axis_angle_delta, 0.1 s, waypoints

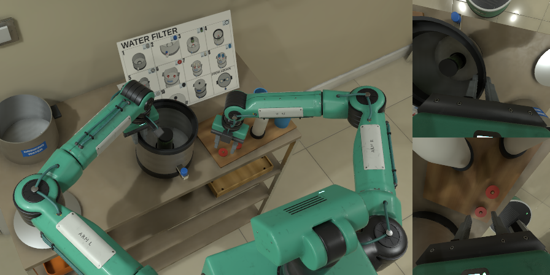R 598 -129 55, -7 7 -100, -65 -76 0, 46. L 649 152 165, 0 -1 -100, -17 99 -1, 17. Base. Camera -99 349 1374, 48 -27 -84, -36 -93 10

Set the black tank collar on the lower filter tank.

right position: 0.0 0.1 0.0; rotation: -0.18 0.65 0.74 0.6
left position: 0.0 0.1 0.0; rotation: -0.64 0.67 -0.37 0.1; gripper: 0.0
base: 0.0 0.0 0.0
